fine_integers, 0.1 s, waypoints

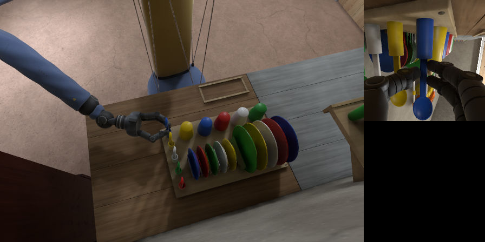R 662 -268 103, 44 89 -7, -89 45 5, 8, tips 0 -17 176, 15 13 178, -15 14 178. Base. Camera 983 -314 927, -37 14 -92, 33 94 1
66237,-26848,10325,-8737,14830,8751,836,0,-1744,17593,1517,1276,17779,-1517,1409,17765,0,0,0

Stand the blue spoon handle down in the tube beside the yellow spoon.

66285,-26831,10385,-8795,14936,8700,0,0,-1544,17493,1517,1076,17679,-1517,1209,17665,1,3,6
